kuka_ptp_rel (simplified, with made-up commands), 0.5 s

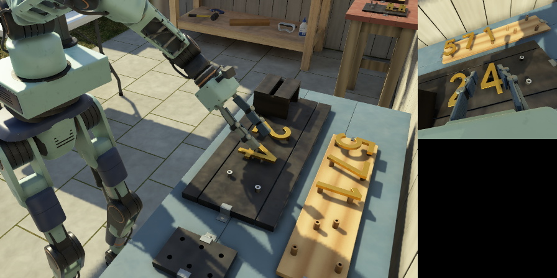R joints 14 63 57 125 40 -65 125, 553 253 76, 75 13 -65, 16 -99 0, 56. Torso joints 426. Base. Camera 940 -419 633, -51 62 -60, 78 63 0

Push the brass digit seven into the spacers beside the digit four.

PTP_REL {A1 -10.72, A2 4.51, A3 -1.11, A4 -25.50, A5 12.69, A6 2.24, A7 -9.58}
GRIP(32.2)
